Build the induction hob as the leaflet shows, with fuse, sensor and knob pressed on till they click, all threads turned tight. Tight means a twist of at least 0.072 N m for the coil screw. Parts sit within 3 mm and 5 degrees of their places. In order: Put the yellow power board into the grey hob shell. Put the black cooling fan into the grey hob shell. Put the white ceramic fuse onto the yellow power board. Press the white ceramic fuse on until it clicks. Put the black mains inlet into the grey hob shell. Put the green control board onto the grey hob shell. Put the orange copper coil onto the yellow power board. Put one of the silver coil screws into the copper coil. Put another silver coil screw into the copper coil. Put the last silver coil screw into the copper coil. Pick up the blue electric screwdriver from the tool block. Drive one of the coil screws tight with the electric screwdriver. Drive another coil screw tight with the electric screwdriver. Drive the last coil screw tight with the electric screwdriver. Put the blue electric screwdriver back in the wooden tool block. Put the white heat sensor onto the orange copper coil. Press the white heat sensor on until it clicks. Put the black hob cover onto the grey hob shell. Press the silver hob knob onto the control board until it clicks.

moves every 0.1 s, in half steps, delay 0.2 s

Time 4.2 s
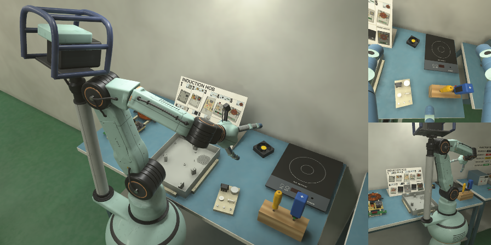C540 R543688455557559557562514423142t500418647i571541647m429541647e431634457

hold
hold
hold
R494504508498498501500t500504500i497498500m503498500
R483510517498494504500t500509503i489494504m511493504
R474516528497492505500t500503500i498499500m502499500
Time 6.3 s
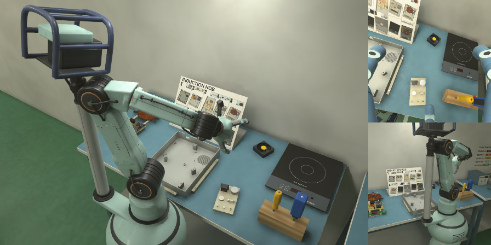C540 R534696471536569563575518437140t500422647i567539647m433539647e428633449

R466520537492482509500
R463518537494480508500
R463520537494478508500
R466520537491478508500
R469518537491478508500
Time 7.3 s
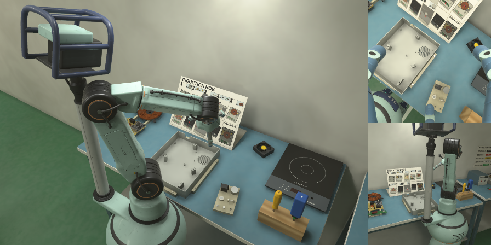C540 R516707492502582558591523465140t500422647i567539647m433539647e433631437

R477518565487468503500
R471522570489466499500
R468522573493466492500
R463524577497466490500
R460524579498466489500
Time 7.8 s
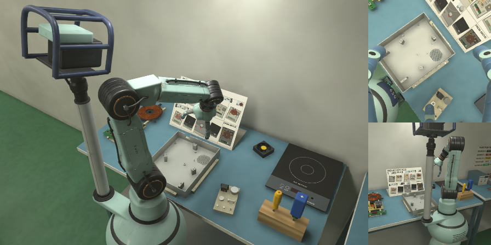C540 R509713510484589543597522492140t500422647i567539647m433539647e451628438

R457526585500468487500
R454528587500468487500
R450530586502470487500
R447530585504474489500
R441532582504476489500
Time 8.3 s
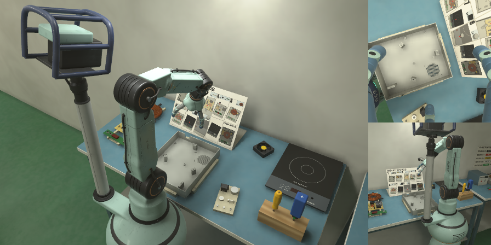C540 R499719530482592535597512520140t500422647i567539647m433539647e460628444

R439534582502476487500
R436534579501476489500
R435536575502478490500
R434536570503480492500
R430538568505482490500
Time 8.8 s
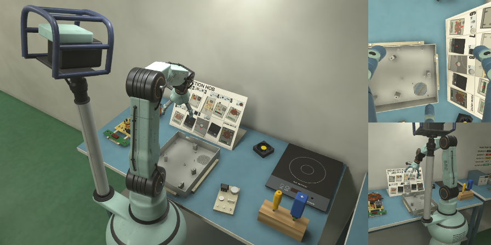C540 R483728552485594531591501542140t500422647i567539647m433539647e465631459

R427540565506482492500
R426542561505484493500
R426542558502484493500
R426544555501484492500
R425546551499486493500
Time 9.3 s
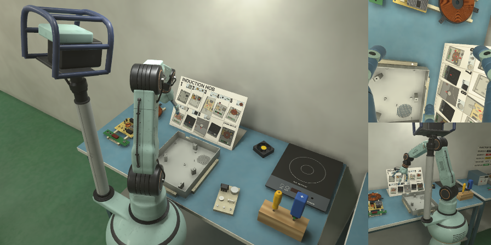C540 R462741572488595530580491559140t500422647i567539647m433539647e462638480

R424546547499486496500
R420550545495486494500
R419554544491486492500
R417558542488486492500
R419558538488488492500
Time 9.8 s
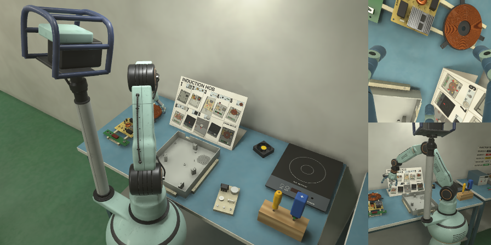C540 R441754585491596525571489570140t500422647i567539647m433539647e453650498

R420560532485488492500
R421562528482488492500
R429558524482490492500
R442550518482492492500
R459536511488494495500
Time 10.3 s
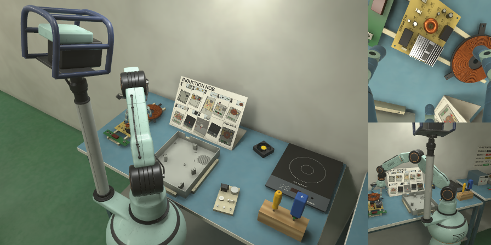C540 R422768594496599510562494578140t500422647i567539647m433539647e442666512

R477522507495496497500
R491510502499498498500
R497502500
hold
hold
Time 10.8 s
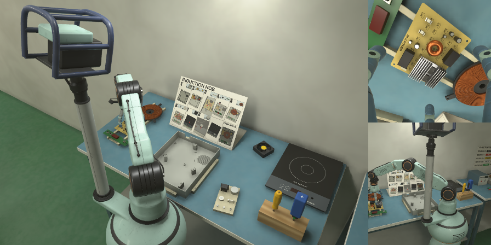C540 R412777597501600500558499582140t500422647i567539647m433539647e435680519

R509538498498500501500
R516570497497500500500
R511570498497500500500
R504552499
R502526499
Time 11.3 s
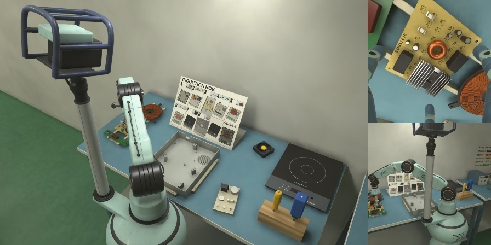C540 R414788596500600498558501582140t500422647i567539647m433539647e435685522

R502508499
hold
Rt500506500i496498500m504498500
hold
Rt500505500i496498500m504498500
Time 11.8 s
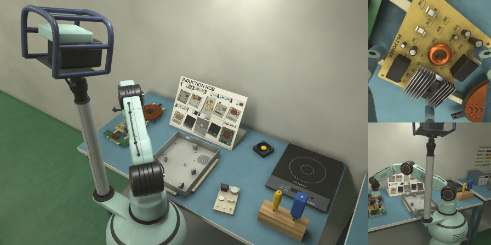C540 R415791596500600499558501582137t500423647i566538647m434538647e435687523

Rt500502500i496498500m504498500
Ri496498500m504498500
Rt500502500i497498500m503498500
Rt500503500i501500500m499500500
Rt500503500
Rt500503500
Rt500503500
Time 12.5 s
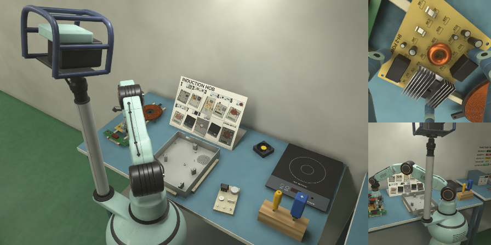C540 R415791596500600499558501582125t500430647i561535647m439535647e435687523

hold
Rt500502500
Rt500499500i497499500m503499500
Rt500505501i488494502m511494502
Rt500501500i496498500m504498500
Ri501501500m499501500
Rt500502500i492496501m508497501
Rt500510501i481490502m519490502
Rt500518501i471484501m529484501
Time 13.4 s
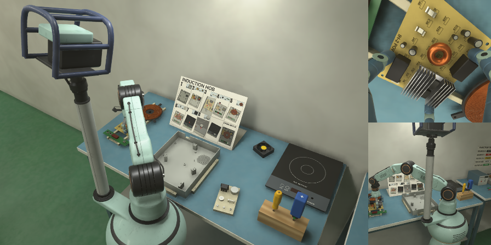C540 R415791596500600499558501582120t500436647i561535647m440534647e435687523

Rm528486500
R500498500t500516500i471485500m527490500
R498486501m527491500
R498470501i471485500
R500454500m527491500
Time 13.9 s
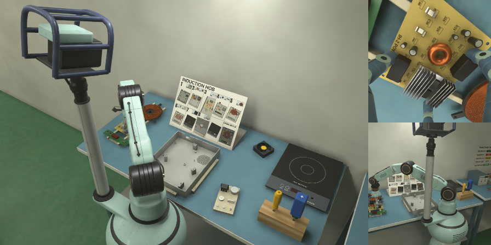C540 R415790596500600498558501582114t500439648i560533647m442530648e435687522

R502450499
R500464500
Rm527492500
hold
hold
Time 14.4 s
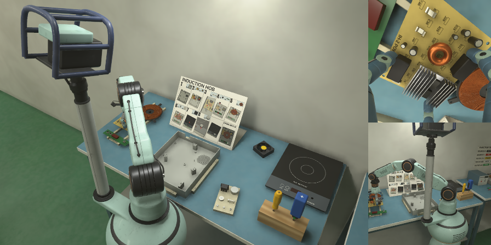C540 R415781596500600499558501582114t500439648i560533647m442531648e436682520

R502490499
R506478495
R521468485
R539466472m528492500
R558472458
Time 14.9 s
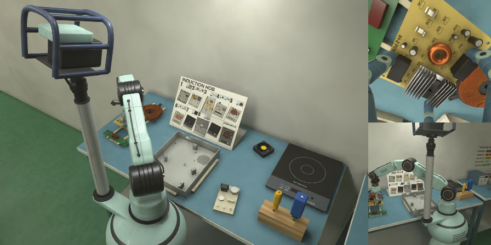C540 R416778594500600499558501582114t500439648i560533647m443531648e437678519

R573482447500498500500
R580490442
R581494441
R581498441497498500500
R581498441m528493500
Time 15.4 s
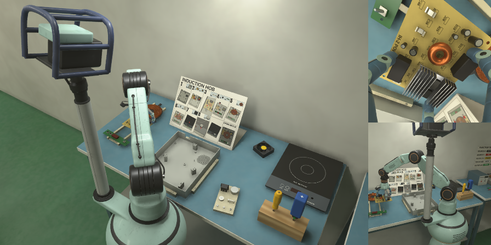C540 R435773580500600500557500582114t500439648i561533647m443532648e448662509

R581498441
R581498441499498498500
R581500441i469487501
R581500441
R581498441
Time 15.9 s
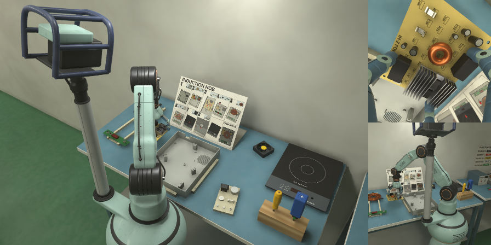C540 R457773564500600499555501583114t500439648i561533647m443532648e459652500

R581498441500498500500
R577500442t501514500i467486501
R574502445497498500500
R569506451
R562514455
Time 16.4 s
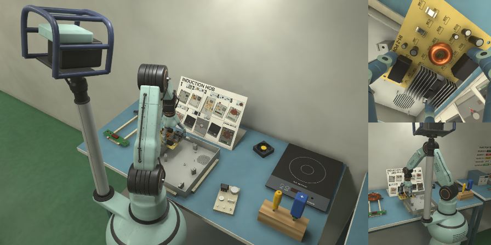C540 R478774548499600499554501584114t500440648i561534647m444533648e468646491

R548524464
R533530477
R516522488
Rt501513500
hold
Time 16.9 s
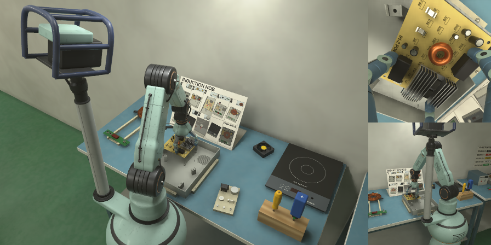C540 R489779539499600498554502584114t500440648i561534647m444533648e474646490

hold
R497516497502500499500
R496536493t501513500i467487500m527492500
R498542494
R499540498t501512500
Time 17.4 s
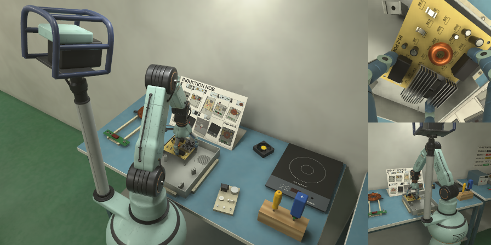C540 R489783539500600499554501584114t500440648i561534647m443533648e475648493

R500530500
R500520500
R500510500
Rt501512500
Rt501512500i466487500
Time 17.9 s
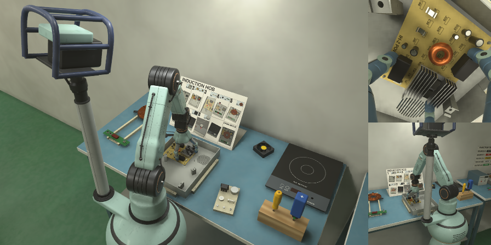C540 R489791538500600498554501584114t500440648i561534647m443533648e476652498

Rt501512500i467488501
Rt501509500i476490502m519493501
Rt500503500i492497501m507498501
Rt500499500i501500500m499501500
Rt500497500i503501500m498502500
Rt500495500i504502500m496503500
Rt500488500i505504501m493504500
Rt500490499i502502500
Ri498500500m498501499
R500498500t500498499
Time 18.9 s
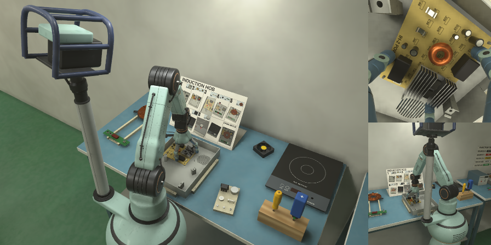C540 R489791538500600499554501584132t500430648i568538647m436537647e476652498

R500484500
R500464500t500499500
R499442498
R499430498
R500452500
